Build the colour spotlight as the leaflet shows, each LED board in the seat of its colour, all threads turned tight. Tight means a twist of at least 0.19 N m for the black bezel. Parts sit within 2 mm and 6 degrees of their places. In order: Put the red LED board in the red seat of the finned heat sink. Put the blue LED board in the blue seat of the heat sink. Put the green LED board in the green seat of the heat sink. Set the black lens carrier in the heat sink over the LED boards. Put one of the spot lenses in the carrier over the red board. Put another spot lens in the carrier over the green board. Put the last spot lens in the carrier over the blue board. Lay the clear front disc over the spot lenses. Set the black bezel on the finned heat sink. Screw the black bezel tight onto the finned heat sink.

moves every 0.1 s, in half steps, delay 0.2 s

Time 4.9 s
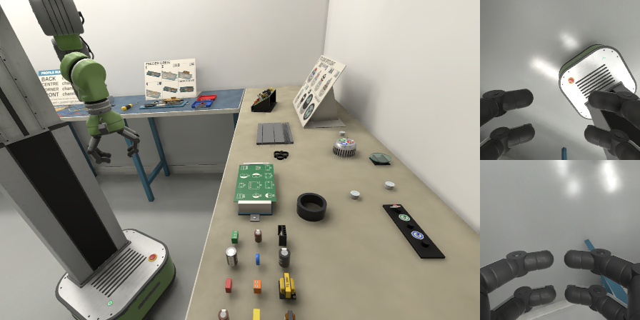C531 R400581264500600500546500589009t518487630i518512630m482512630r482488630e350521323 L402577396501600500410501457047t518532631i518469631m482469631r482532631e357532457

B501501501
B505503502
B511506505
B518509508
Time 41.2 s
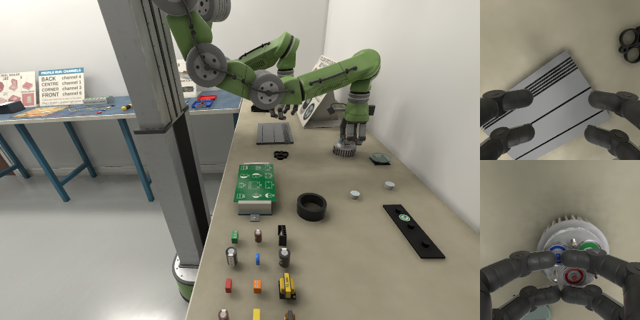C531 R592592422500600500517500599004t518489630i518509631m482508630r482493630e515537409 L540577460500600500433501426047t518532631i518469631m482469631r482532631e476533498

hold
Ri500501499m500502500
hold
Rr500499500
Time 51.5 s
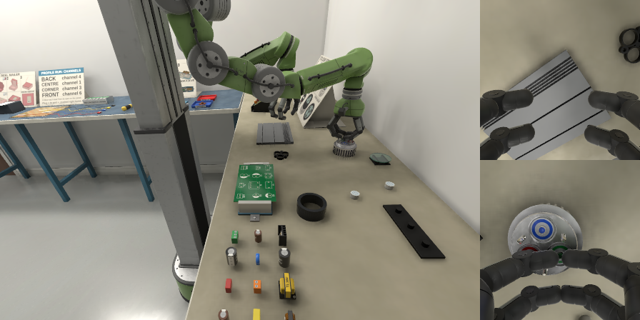C531 R591592433500600500422500562002t518492631i518510631m482507630r482494630e516533413 L540577460500600500433501426047t518532631i518469631m482469631r482532631e476533498

Rt500495500i500505500m500505500r500494500
Ri500504500m500506501
Ri500502500r500495501
Rr500497501
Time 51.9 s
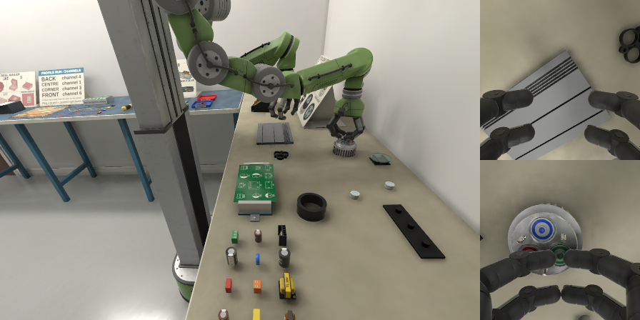C531 R591592433500600500422500562007t518489631i518512631m482509630r482492630e516533413 L540577460500600500433501426047t518532631i518469631m482469631r482532631e476533498

Rm500501500
hold
hold
R498482496t500498500i500502500m500503500r500497500
R495464487t500492500i500508500m500508500r500492500
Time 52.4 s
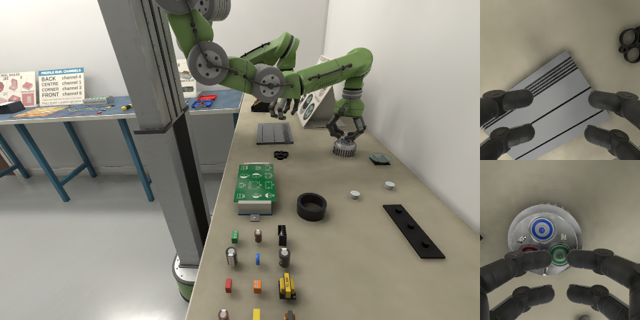C531 R591592433500600500422500562012t518486631i518514631m482514631r482487631e516533413 L540577460500600500433501426047t518532631i518469631m482469631r482532631e476533498

R488460460t500492500i500508500m500508500r500491500
R479468435
R475478413m500503500
R471484400r500499500
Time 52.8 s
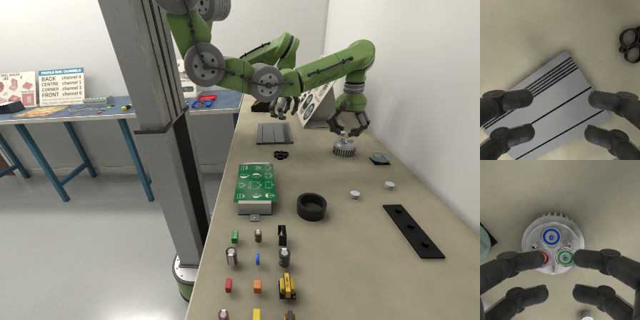C531 R590587429500600500422500562024t518480631i518519631m482519631r482481631e515532411 L540577460500600500433500426047t518532631i518469631m482469631r482532631e476533498

R471486398
R471486398497500501500
R471486398
R472486396
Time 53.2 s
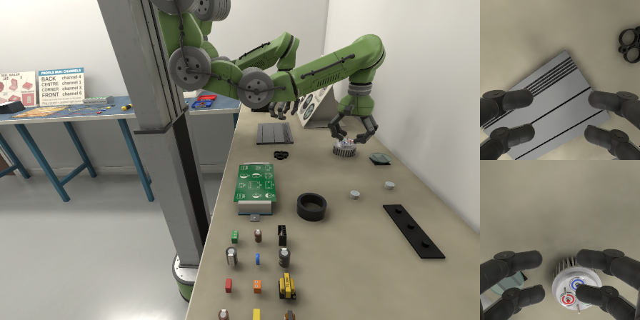C531 R584582407500600501422500562029t518477631i518522631m482522631r482478631e508534403 L540577460500600500433501426047t518532631i518469631m482469631r482532631e476533498

R471486398
R471486398
R471486400
R471488408
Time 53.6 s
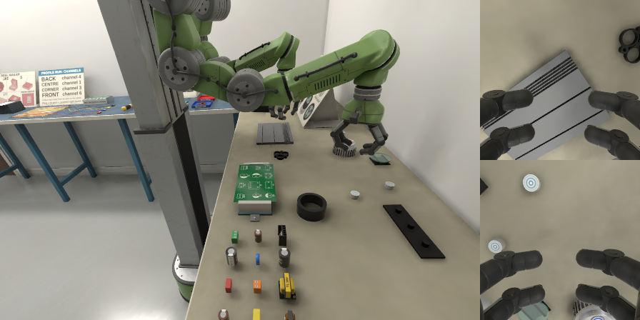C531 R578579385500600500422500562029t518477631i518522631m482522631r482478631e503533396 L540577460500600500433500426047t518532631i518469631m482469631r482532631e476533498

R478490426
R485492448
R492496473
R496498492
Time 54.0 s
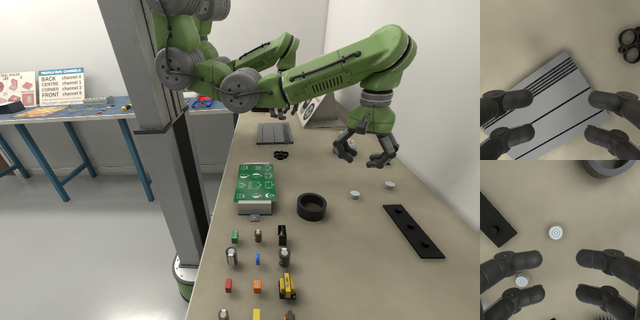C531 R573577367500600500422500562029t518477631i518522631m482522631r482478631e501532390 L540577459500600500433501426047t518532631i518469631m482469631r482532631e476533498

hold
hold
hold
hold
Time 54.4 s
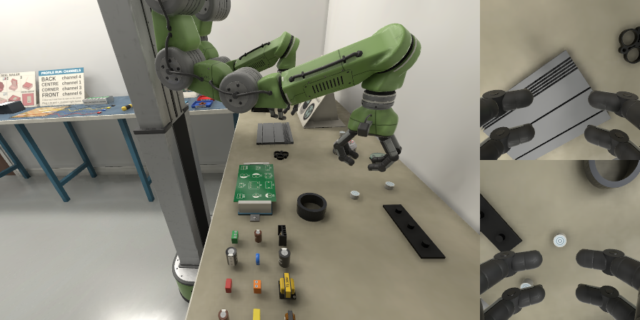C531 R572577365500600500422500562029t518477631i518522631m482522631r482478631e501531389 L540577459500600500433501426047t518532631i518469631m482469631r482532631e476533498

R499498502
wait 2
L493506485500508500500
L489516466500516500500
L486524447500526500500
L482530434500532500500
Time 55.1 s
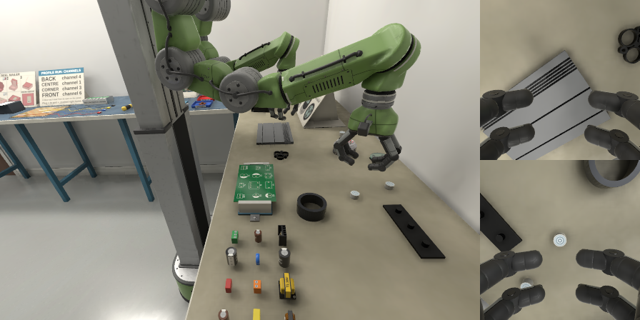C531 R572577365500600500422500562029t518477631i518522631m482522631r482478631e501531389 L540578458500600501432501427047t518532631i518469631m482469631r482532631e476533498

L479534425498534499500
L477534424497536501500
L478532426497536501500
L480530430497534501500
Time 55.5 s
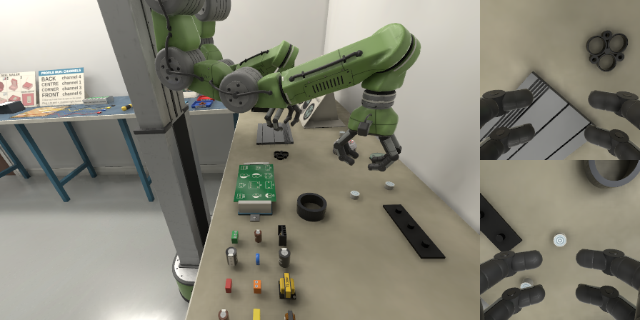C531 R572577365500600499422500562029t518477631i518522631m482522631r482478631e501531389 L537584445501600501417501444047t518532631i518469631m482469631r482532631e480536495

R498498503 L482526444497526501500
L487518459498518499500
L492508480500510500500
hold
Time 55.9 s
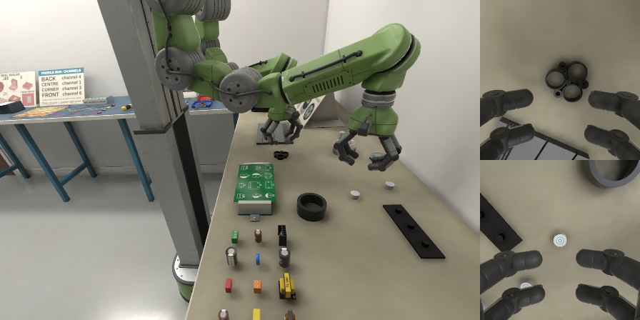C531 R572577365500600499422500562029t518477631i518522631m482522631r482478631e501531389 L533590431500600501407500463047t518532631i518469631m482469631r482532631e484538489

hold
hold
hold
Re498488499 L499520502498506499500e499520502
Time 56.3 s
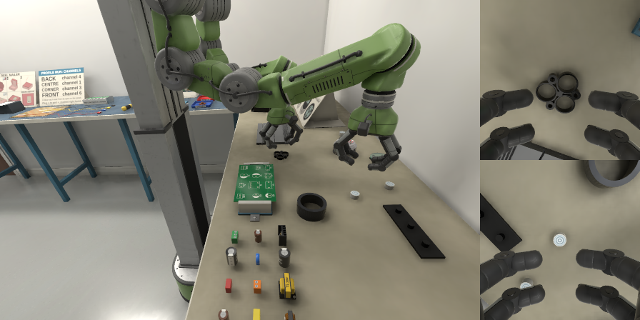C531 R572577365500600500422500562029t518477631i518522631m482522631r482478631e501531389 L532592427500600501405500469047t518532631i518469631m482469631r482532631e485539487

L498542499498512499500
L498544499498510499500
L497534501498506499500
L499528502
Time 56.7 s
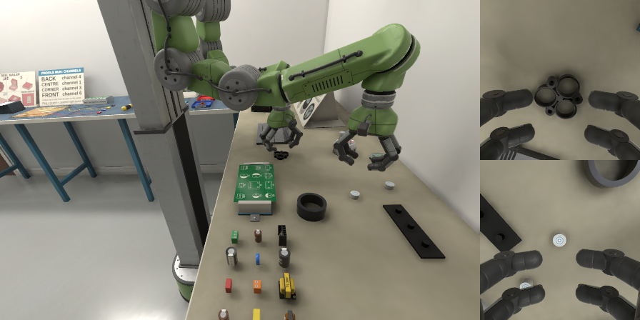C531 R572577365500600500422500562029t518477631i518522631m482522631r482478631e500530389 L532595427500600500404500472047t518532631i518469631m482469631r482532631e484542488

L499524502500502500500
L499516502
hold
hold
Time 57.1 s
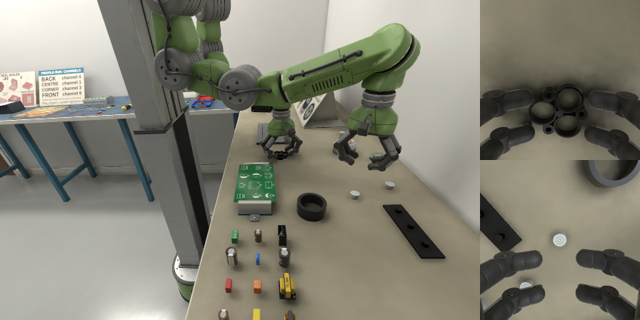C531 R572577365500600500422500562029t518477631i518522631m482522631r482478631e500530389 L532603427500600500403500476047t518532631i518469631m482469631r482532631e484544488

hold
Lt500495500i500506500m500506500r500494500
Lt500489500i500511500m500511500r500489500
Lt500499499i500502499m500502499r500498499
Lt500497498i500506498m500506498r500494498
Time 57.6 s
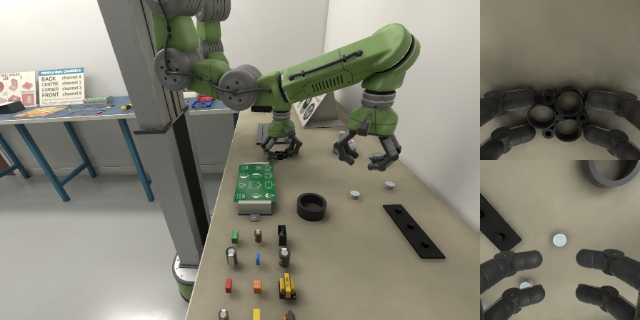C531 R572577365500600500422500562029t518477631i518522631m482522631r482478631e500530389 L532604427500600500403500476043t518530631i518471631m482471631r482529631e484544488

Lt500498498i500505497m500506497r500495497
Li500506498r500493498
Lt500496499i500506498m500506498
Lr500493498
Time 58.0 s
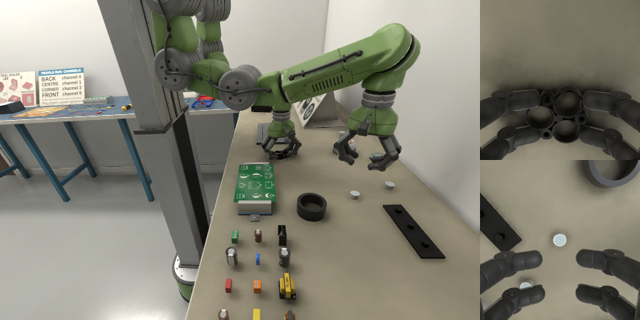C531 R572577365500600500422500562029t518477631i518522631m482522631r482478631e500530389 L532604427500600500403500476035t518526630i518476630m482475630r482526630e484544488

hold
hold
L499480502
L506462502
L529458500500506500500
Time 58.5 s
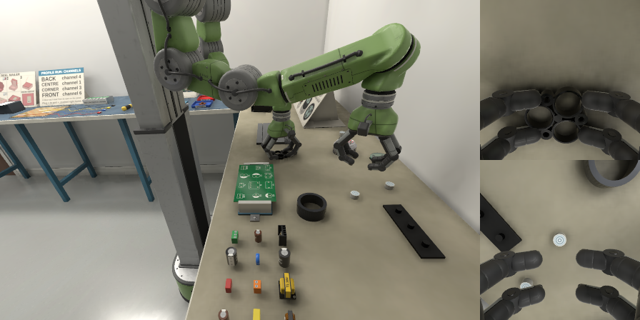C531 R572577365500600500422500562029t518477631i518522631m482522631r482478631e500530389 L532604427500600500403500476034t518526630i518476629m482475630r482525630e484544488

L555464501500510500500
L580466499500514500500
L595466500500518500500
L602462500500520500500
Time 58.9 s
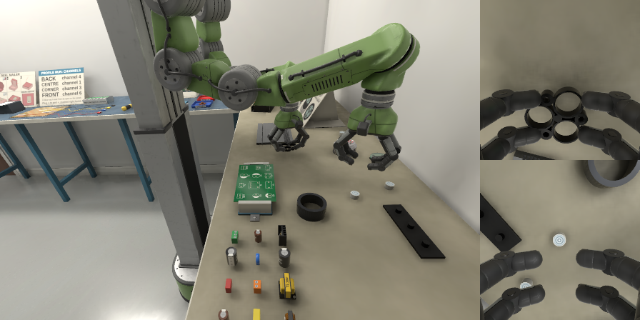C531 R572577365500600500422500562029t518477631i518522631m482522631r482478631e500530389 L540596427500600499402500481034t518526630i518476629m482475630r482525630e488542485

L604462501501518498500
L604464501501518498500
Re503498499 L602466500499518497500e580474465
L600472499499518497500
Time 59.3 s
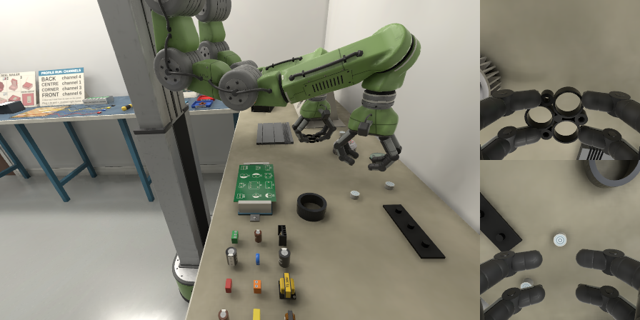C531 R572577365500600500422500562029t518477631i518522631m482522631r482478631e500530389 L563588427499600500400499495034t518526630i518476629m482475630r482525630e502536476

L595478500499518497500
L579484501498516499500
L555490501498510499500
L526494501499506497500
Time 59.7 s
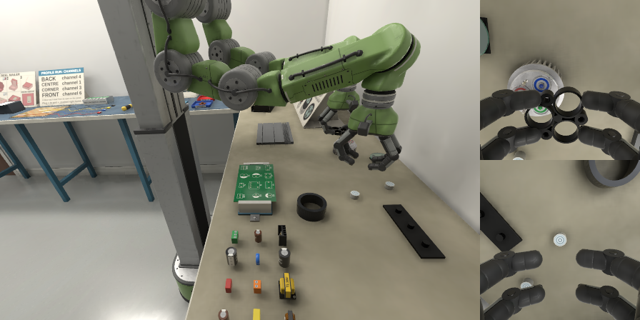C531 R572577365500600500422500562029t518477631i518522631m482522631r482478631e500530389 L584583426499600500400499508034t518526630i518476629m482475630r482525630e518529469

L506496502
hold
hold
L497520501
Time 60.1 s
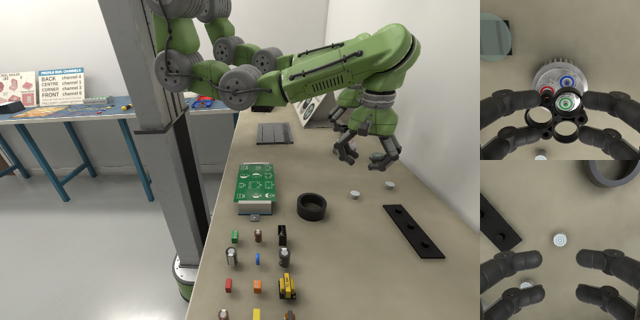C531 R572577365500600500422500562029t518477631i518522631m482522631r482478631e500530389 L590582426500600500401500512034t518526630i518476629m482475630r482525630e524526468

L496540499500498500500
L496542499
L497530501
L497522501
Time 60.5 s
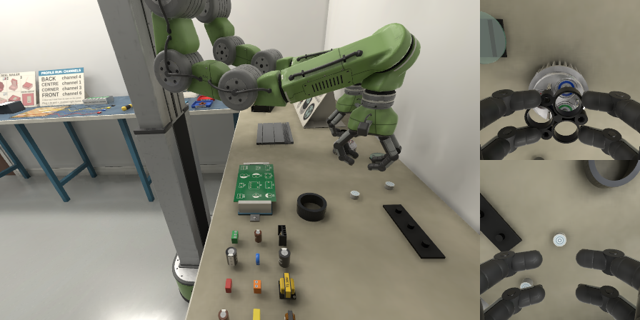C531 R572577365500600500422500562029t518477631i518522631m482522631r482478631e500530389 L589588426500600500401500511034t518526630i518476629m482475630r482525630e524527467

L496520502
hold
L499504502
hold
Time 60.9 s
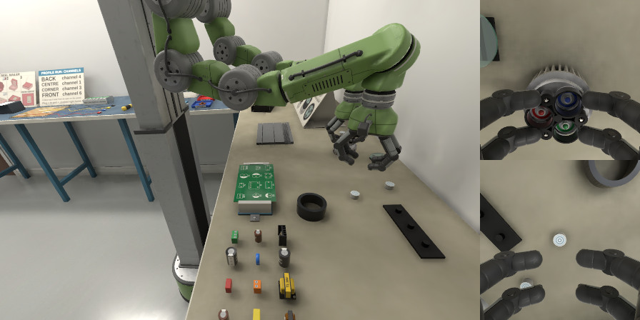C531 R572577365500600500422500562029t518477631i518522631m482522631r482478631e500530389 L589592425500600500401500511034t518526630i518476629m482475630r482525630e524529467

hold
Lt500497499i500504499m500504499r500495499
Lt500499500i500501500m500502500r500498500
Lt500501500i500499500m500499500r500501500
Lt500502500i500499500m500499500r500501500
Lt500502500i500498500m500498500r500502500
Lt500503500i500498500m500498500r500502500
Lt500503500i500496500m500496500r500504500
Li500496500
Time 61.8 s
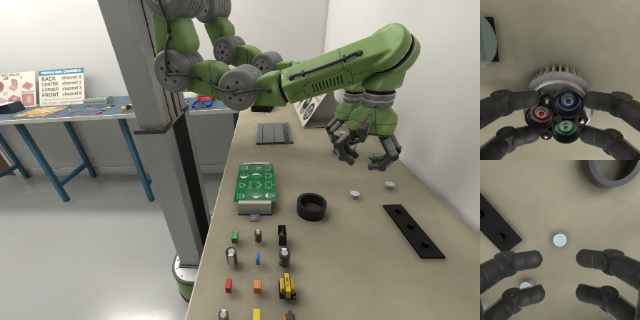C531 R572577365500600500422500562029t518477631i518522631m482522631r482478631e500530389 L589593425500600500401500511037t518527630i518474630m482474630r482527630e524529467

Li500496500m500496500r500502500
Li500498500m500499500
hold
hold
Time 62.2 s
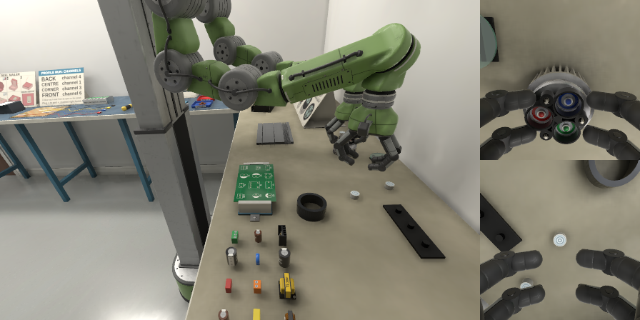C531 R572577365500600500422500562029t518477631i518522631m482522631r482478631e500530389 L589593425500600500401500511044t518530630i518470630m482470630r482530630e524529467

Lr500501500
Lm500499500
Li500499501
Lt500500501
hold
R499500502500502500500 L498494503t500496500i500503500m500502500r500498500
R502512504500508500500 L497478505t500494500i500505500m500504501r500495501
R504528508500516500500 L493464510i500505500
R509542511501524498500 L481462531t500496500i500505500m500505500r500495500
R514548512501530498500 L467472555i500505500m500505500r500495500
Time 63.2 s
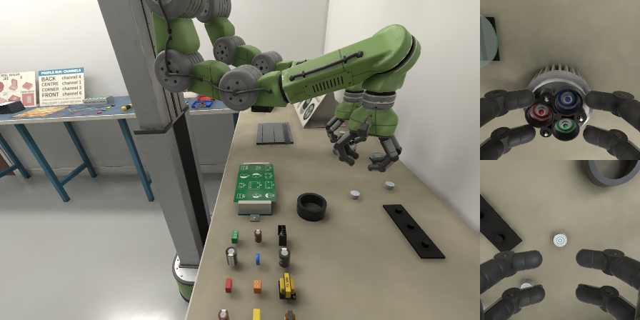C531 R573578365500600500423500564029t518477631i518522631m482522631r482478631e500530389 L589591426500600500401500511041t518528630i518471631m482470630r482529630e524529468

R511544512500526500500 L453482579m500505500
R508532510498520499500e506508502 L444490592t500501500i500501500m500501500r500499500e442536557
R503516507499512497500e502508501 L441496600t500500499i500504499m500503499r500496499e436534558
Re500506500 L441498600t500500501i500501500m500501500r500499500e435526555
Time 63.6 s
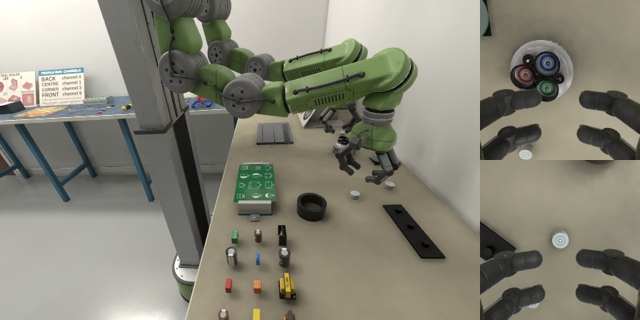C531 R575588367499600500437499577029t518477631i518522631m482522631r482477631e502535389 L583585435501600500401501511031t518524631i518477631m482476631r482524631e516532475

R497498501 L443500597t500499500i500502499m500503499r500497499e436522551
L446502589t500497499i500505498m500506498r500495498
L456504574t500499500i500499500m500500501r500501500
L467502555i500498501m500498501
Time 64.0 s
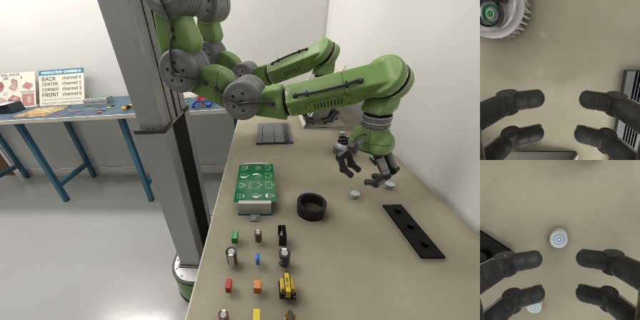C531 R576590368500600500441500581029t518477631i518522631m482522631r482478631e502536389 L573584454501600499401501511029t518524631i518479630m482477630r482522630e502539487

L482500529
L493500510
hold
hold
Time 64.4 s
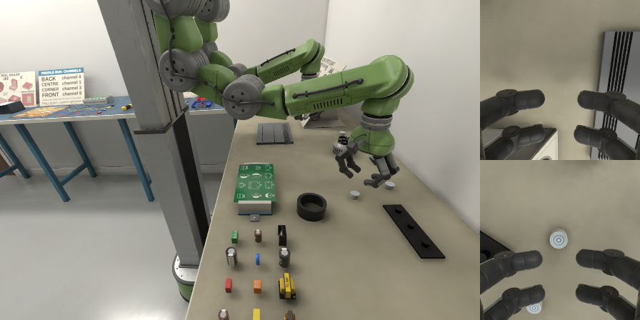C531 R576590367500600500441500581029t518477631i518522631m482522631r482478631e502536389 L565585468500600499401500511028t518523631i518478630m482478631r482522630e493540492

R498516499
R498534499
R498538499
R498532499
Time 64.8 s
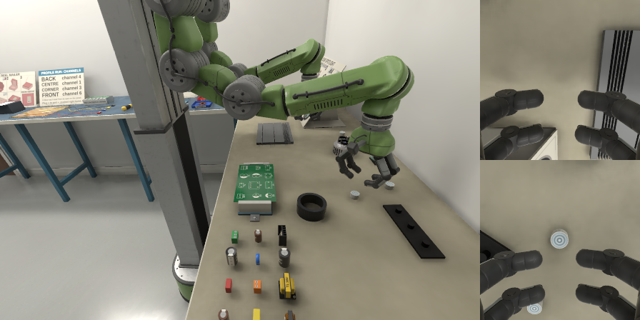C531 R576592367500600500441500581029t518477631i518522631m482522631r482478631e502536389 L565585468500600500401500511029t518523631i518478631m482477631r482522630e494540492

R497526501
R497520501
R499510502
R497504501499500502500
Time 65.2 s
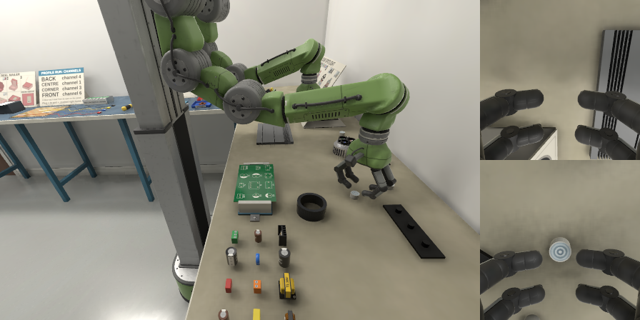C531 R576599367500600500441500581029t518477631i518522631m482522631r482478631e502539389 L565585468500600500401500511029t518523631i518478631m482477631r482522630e494540492

hold
R499498502
Rt500504500i500497500m500497500r500503500
Rt500506500i500495500m500495500r500505500
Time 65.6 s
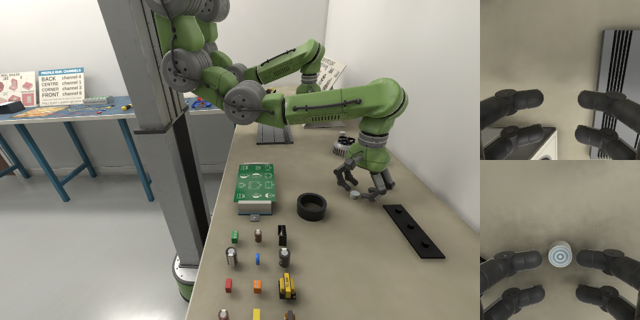C531 R576601367499600500441500581029t518477631i518522631m482522631r482478631e502539389 L565585468500600500401500511029t518523631i518478631m482477631r482522630e494540492

Ri500495500r500505500
Rt500504500i500495500m500495500r500505500
Ri500495500m500495500r500505500
Rt500502500r500505500
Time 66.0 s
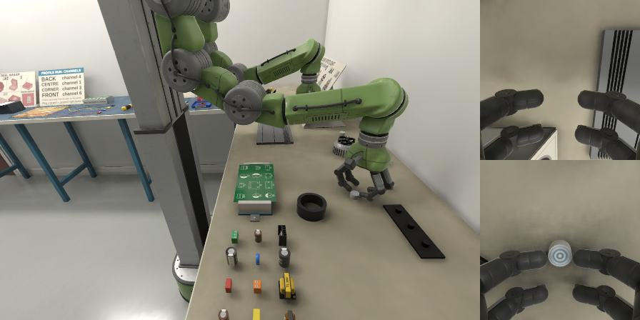C531 R576601367499600500441500581020t518483631i518518631m482518631r482481631e502539389 L565585468500600500401500511029t518523631i518478631m482477631r482522630e494540492

Rt500498499i500499499m500500499r500501499
Rt500500498i500496497m500498498r500503498
Rt500502497i500494496m500496497r500503497
Rt500505498i500493497m500494498r500506498
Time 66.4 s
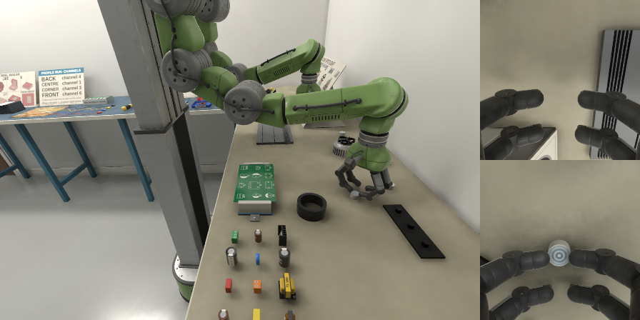C531 R576601367500600500441500581016t518484631i518516631m482514630r482486631e502539389 L565585468500600500401500511029t518523631i518478631m482477631r482522630e494540492

Ri500492497m500494498r500505498
Rt500506498i500491497m500495499r500505499
Rt500507497i500490496m500496499r500504499
R497496501r500503499
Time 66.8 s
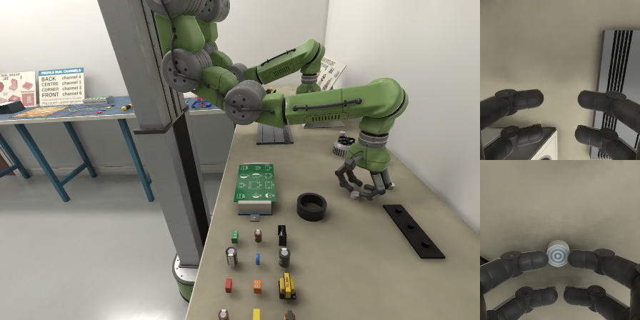C531 R576601367499600500441500581016t518483630i518515630m482510628r482491628e502539389 L565585468500600500401500511029t518523631i518478631m482477631r482522630e494540492

R499482502m500499500r500501500
R500466507t500505497i500492496m500501500r500499500
R506462526t500504498i500494497m500502501r500498501
R515466549501500498500m500503501r500497501
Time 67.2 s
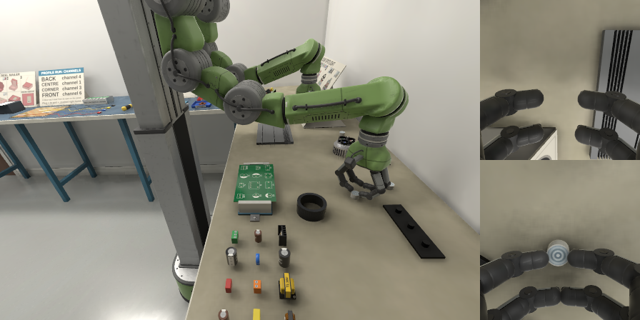C531 R576600367499600500441500581015t518483631i518515631m482507627r482493627e502539389 L565585468500600500401500511029t518523631i518478631m482477631r482522630e494540492

R523468572t500503499i500495498m500503502r500497502
R528470587i500496499m500503502r500497502
R529470595
R531468596t500502499
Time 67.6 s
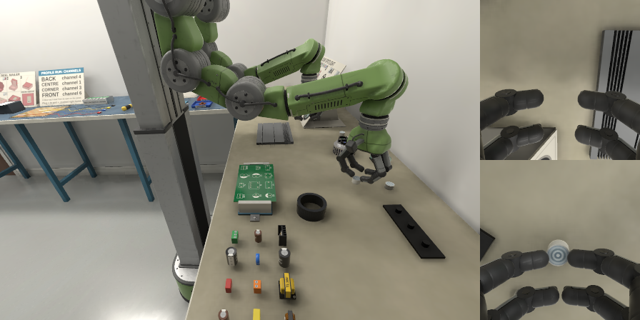C531 R579592376500600500441500581015t518483631i518515631m482509628r482491629e504537392 L564585468500600500401500511029t518523631i518478631m482477631r482522630e494540492

R532468595i500497498r500499500
R532468595m500501500r500499500
R530468594
R529468595i500496498
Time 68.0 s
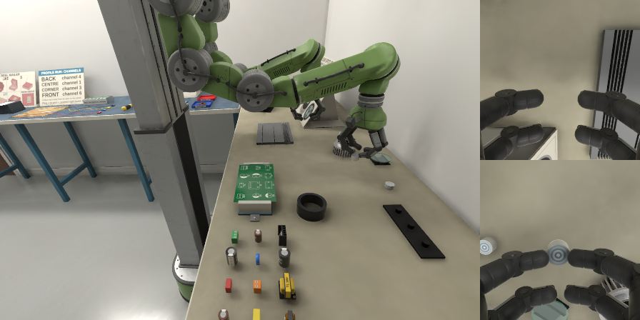C531 R586586396500600500441500581015t518483631i518515632m482511630r482489630e509534399 L565585468500600500401500511029t518523631i518478631m482477631r482522630e494540492

R529474592t500503498i500495497m500499499r500502499
R529480585t500504498i500494497m500498499
R523488569m500497499r500503499
R515492549i500493497r500502499
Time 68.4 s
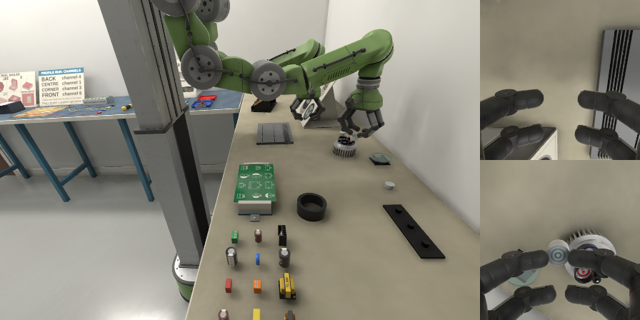C531 R593580417500600500441500581015t518483631i518515631m482512630r482488630e517529407 L565585468500600500401500511029t518523631i518478631m482477631r482522630e493540492

R506496526
Ri500494497
Rm500501500r500499500
R497498498t500503498i500495498
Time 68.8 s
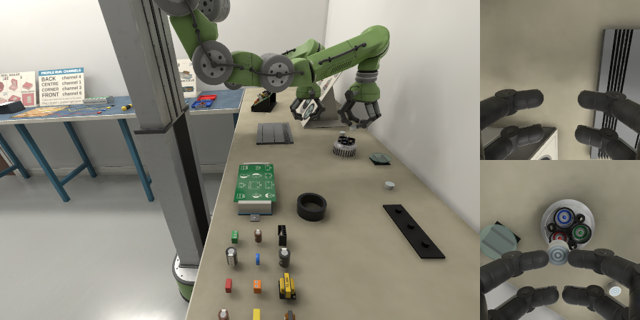C531 R597578428500600500441500581015t518483631i518514631m482509629r482491629e522526412 L565585468500600500401500511029t518523631i518478631m482477631r482522630e493540492

Ri500496498m500502501r500498501
hold
hold
hold
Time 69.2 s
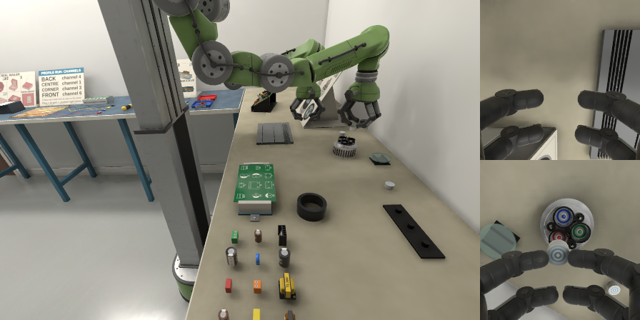C531 R597578428500600500441500581015t518483631i518514632m482510629r482490629e522526412 L565585468500600500401500511029t518523631i518478631m482477631r482522630e493540492

R497498498
hold
hold
hold
R500514500
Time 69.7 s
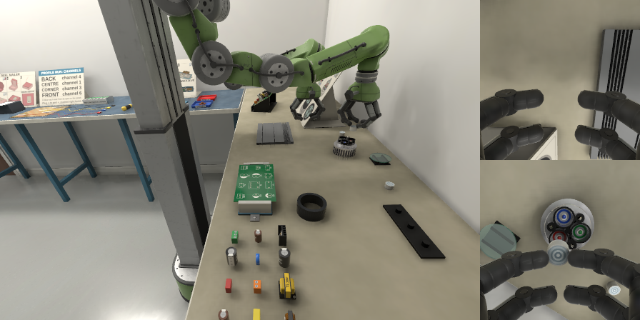C531 R597578428500600500441500581015t518483631i518515632m482511629r482489629e522526412 L565585468500600500401500511029t518523631i518478631m482477631r482522630e493540492

R500530500
R499532502
R499524502
R498518499
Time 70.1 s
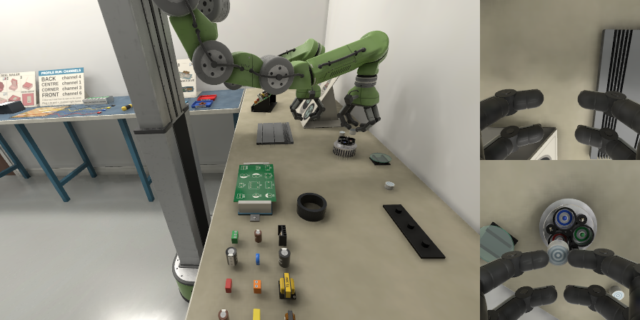C531 R597583428500600500441500581015t518483631i518515632m482511629r482489629e522527412 L565585468500600500401500511029t518523631i518478631m482477631r482522630e493540492

R498518499
R498516499
R497516501
hold
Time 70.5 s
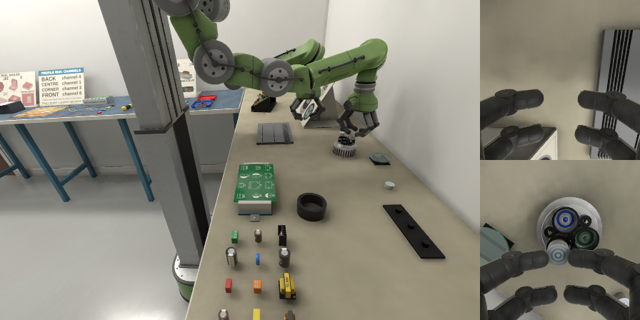C531 R598586428500600500441500581015t518483631i518515632m482511629r482489629e522529412 L565585468500600500401500511029t518523631i518478631m482477631r482522630e493540492

Ri500495497
hold
hold
Rt500501499i500497499
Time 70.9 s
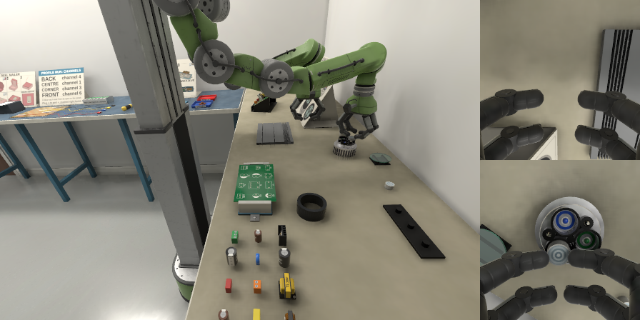C531 R598589428500600500441500581015t518483631i518515631m482511629r482489629e522530412 L565585468500600500401500511029t518523631i518478631m482477631r482522630e493540492

Rt500501500i500500501
Rt500499500i500501500m500501500r500499500
Rt500498500i500502500m500502500r500498500
Rt500497500i500503500m500503500r500497500
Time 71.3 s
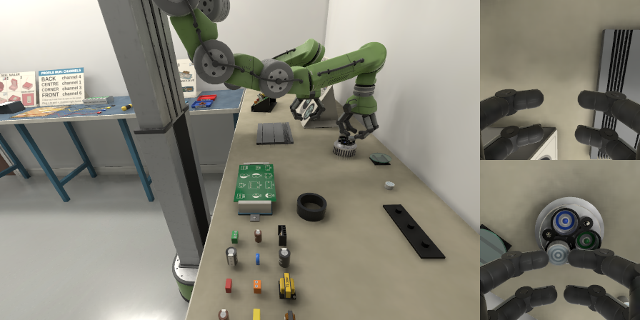C531 R598589428500600500441500581016t518483631i518515632m482511629r482489629e522530412 L565585468500600500401500511029t518523631i518478631m482477631r482522630e493540492

Rt500496500i500505500m500508501r500492501
Rt500498500
Ri500503499
Ri500501499m500503500
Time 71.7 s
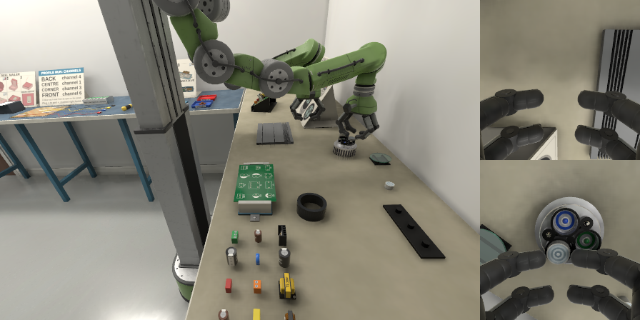C531 R598589428500600500441500581023t518480631i518518632m482516630r482484630e522530412 L565585468500600500401500511029t518523631i518478631m482477631r482522630e493540492

hold
Rm500501500r500499500
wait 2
R497484493t500498499i500503500m500503500r500497500 L517502500
R497470486 L540506498
R500472461 L563508497
